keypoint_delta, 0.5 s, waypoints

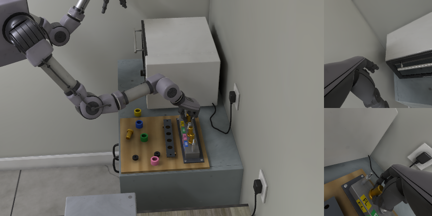R 109 1291 1671, 1 100 1, 91 -1 41, 5, tips 13 32 123, 22 59 124, 5 45 63, -12 42 56, -28 40 51. L -239 1026 2212, 0 100 0, -82 0 -57, 96, tips 15 12 123, 26 -105 124, 5 -106 125, -16 -106 122, -40 -102 103. Base. Camera 1354, 0 59 80, 100 0 0

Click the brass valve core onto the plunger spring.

R500497499501499501492500497t504515496i499488496m500500500r500500500l500500500 L499500500499500500499500500 B500500500
